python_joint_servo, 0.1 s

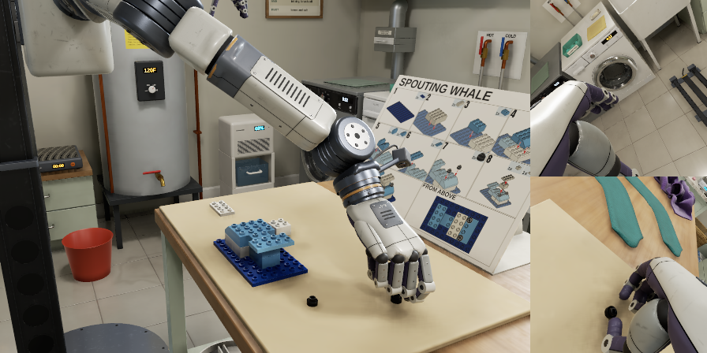R joints 36 82 -75 58 -124 42 -88, 351 -818 20, 0 -3 -100, 6 -100 4, 14, tips 18 27 106, 17 68 108, 6 43 74, -10 40 66, -22 39 60. L joints 82 53 -52 109 66 -97 46, 560 255 399, 0 0 -100, -100 0 0, 96, tips 15 12 123, 21 -106 124, 4 -106 125, -13 -107 122, -28 -104 102. Torso joints 786. Base. Camera -79 -1262 390, 43 85 -31, 89 -45 0
right.servo_j([0.627, 1.432, -1.313, 1.017, -2.171, 0.733, -1.535])
right.gripper.move(0.014)
right.move_thumb(0.018, 0.027, 0.106)
right.move_index(0.017, 0.068, 0.108)
right.move_middle(0.006, 0.043, 0.074)
right.move_ring(-0.010, 0.040, 0.066)
right.move_little(-0.022, 0.039, 0.060)
left.servo_j([1.428, 0.921, -0.912, 1.903, 1.143, -1.698, 0.802])
left.gripper.move(0.096)
left.move_thumb(0.015, 0.012, 0.123)
left.move_index(0.021, -0.106, 0.124)
left.move_middle(0.004, -0.106, 0.125)
left.move_ring(-0.013, -0.107, 0.122)
left.move_little(-0.028, -0.104, 0.102)
torso.move(0.786)
base.move(0.000, 0.000, 0.000)

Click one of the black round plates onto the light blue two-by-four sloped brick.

right.servo_j([0.615, 1.414, -1.319, 1.003, -2.200, 0.717, -1.499])
right.move_thumb(0.017, 0.027, 0.106)
right.move_index(0.017, 0.068, 0.109)
right.move_ring(-0.010, 0.041, 0.065)
right.move_little(-0.021, 0.039, 0.060)
left.servo_j([1.428, 0.922, -0.912, 1.904, 1.144, -1.698, 0.802])
